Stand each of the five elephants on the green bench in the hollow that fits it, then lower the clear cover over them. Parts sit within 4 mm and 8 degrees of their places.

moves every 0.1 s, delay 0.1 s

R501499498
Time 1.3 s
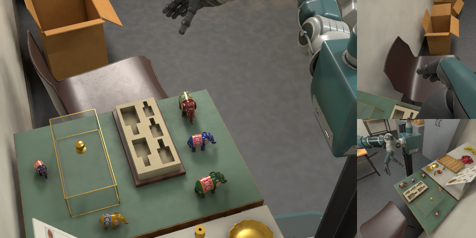C548 R501687503435568466468516593096t515488623i521606624m504606625r487607622l472604602e586664563

B497503498
B491510492
B482520484
B473530476
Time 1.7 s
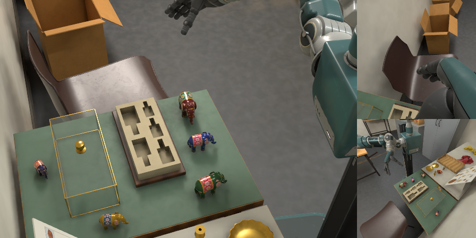C548 R506687503434568467470516594096t515488623i521606624m504606625r487607622l472604602e593664560

B465539470
B461544465
B459547463
B459547463
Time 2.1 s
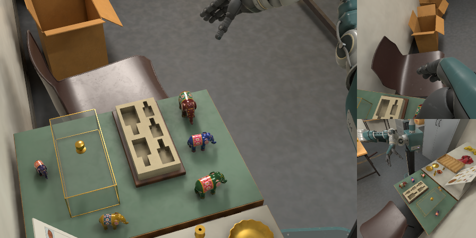C548 R532687496431568474479516597096t515488623i521606624m504606625r487607622l472604602e622664545

B461545465
B465540468
R498500499 B471533474
B478524481
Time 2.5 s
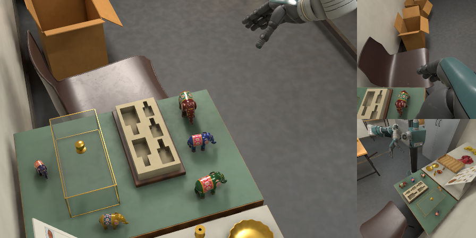C548 R555687487429567481489516598096t515488623i521606624m504606625r487607622l472604602e649665527

B487514488
hold
hold
hold
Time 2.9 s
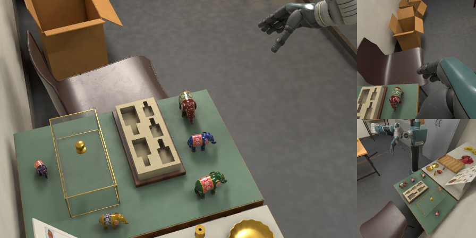C548 R559687486428568482491516598096t515488623i521606624m504606625r487607622l472604602e655665523

hold
hold
hold
hold
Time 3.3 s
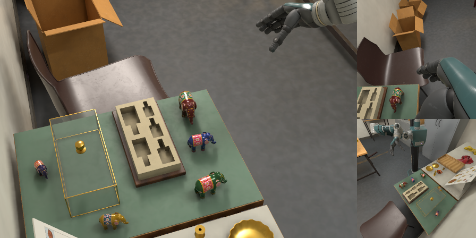C548 R559687486428568483491516598096t515488623i521606624m504606625r487607622l472604602e655664523

hold
hold
R499500499
R498503502499501500500
R496506507
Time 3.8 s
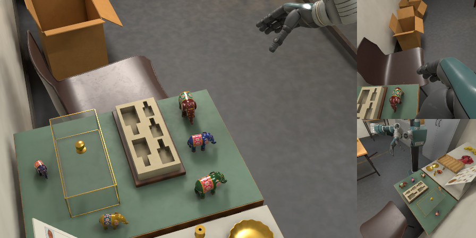C548 R558688487428568482491517598096t515488623i521606624m504606625r487607622l472604602e655666524

R493510510498502501500
R490514511498503501500
R487518509498502500500e488530505
R484521506498501499500e483536505
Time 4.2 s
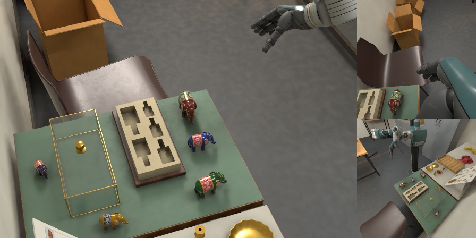C548 R555694492428567482494520598096t515488623i521606624m504606625r487607622l472604602e651678526

R480524502499500499500e477540504
R477528497500499498500e473537501
R474528489501498498500e467532497
R472526482503496498500e466529496
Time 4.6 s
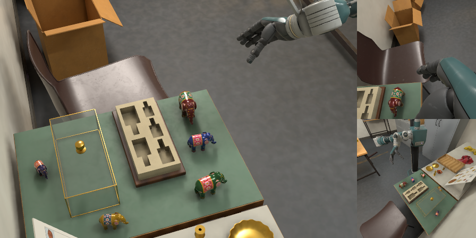C548 R545705492430568480493521598096t515488623i521606624m504606625r487607622l472604602e638696527

R473524477505495498500e463525492
R474521472506494499500e463521490
R475517469507493499500e463517488
R477513468508493499500e464510488
